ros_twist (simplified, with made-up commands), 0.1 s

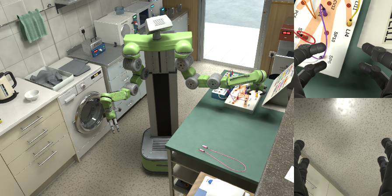R 396 -341 818, -2 3 -100, 87 48 0, 126, tips 18 -74 147, 18 74 147, -18 74 147, -18 -74 147. L 182 718 956, -51 15 -85, 18 98 6, 57, tips 19 38 139, 18 -35 136, -18 -37 139, -18 36 137. Base. Camera 1860 191 2111, -81 -14 -57, -10 99 -9

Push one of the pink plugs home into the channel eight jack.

right_twist: {linear: {x: 0.000, y: 0.000, z: 0.000}, angular: {x: 0.00, y: 0.00, z: 0.00}}
right_gripper: {position: 0.126}
right_thumb: {thumb_x: 0.000, thumb_y: 0.000, thumb_z: 0.000}
right_index: {index_x: 0.000, index_y: 0.000, index_z: 0.000}
right_middle: {middle_x: 0.000, middle_y: 0.000, middle_z: 0.000}
right_ring: {ring_x: 0.000, ring_y: 0.000, ring_z: 0.000}
left_twist: {linear: {x: 0.168, y: -0.142, z: -0.025}, angular: {x: 0.02, y: -0.49, z: -0.59}}
left_gripper: {position: 0.038}
left_thumb: {thumb_x: 0.000, thumb_y: -0.019, thumb_z: -0.007}
left_index: {index_x: 0.000, index_y: 0.049, index_z: -0.009}
left_middle: {middle_x: 0.000, middle_y: 0.040, middle_z: -0.004}
left_ring: {ring_x: 0.000, ring_y: -0.033, ring_z: -0.007}
cmd_vel: {linear: {x: 0.000, y: 0.000}, angular: {z: 0.00}}
